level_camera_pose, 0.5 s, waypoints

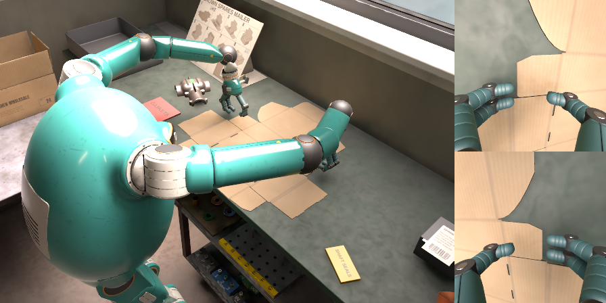R 295 948 1081, -15 97 20, 62 25 -75, 46, tips 0 -32 130, 12 31 130, -12 31 130. L 36 952 1350, 15 97 -19, 61 -24 -75, 46, tips 0 32 130, 12 -31 131, -12 -31 131. Base. Camera 982, 0 64 76, 100 0 0
R574737520485597520562525425046t500500500i500500500m500500500 L509738587515597481561476425046t500500500i500500500m500500500 B500500500

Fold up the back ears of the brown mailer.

R574740521486597518562523425046 L509741587513598483561478424046t500499500i500500499m500500499 B499500500
